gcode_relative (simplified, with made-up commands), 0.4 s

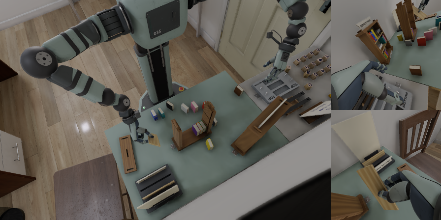R 449 -263 117, 46 65 -61, 44 -76 -47, 1, tips 12 33 105, 21 46 105, 6 47 105, -8 36 47. L 440 364 140, -17 -25 -95, -82 58 -1, 75, tips 13 5 105, 20 -83 105, 5 -84 105, -8 -34 55. Base. Camera 744 -269 891, -44 14 -89, 47 88 -9

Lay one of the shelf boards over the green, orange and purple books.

T1 G91 G1 X-29.2 Y51.9 Z-7.5 A23.5 B5.7 C-18.5 S0.0
T2 G91 G1 X0.0 Y0.0 Z0.0 A0.0 B0.0 C0.0 S75.7
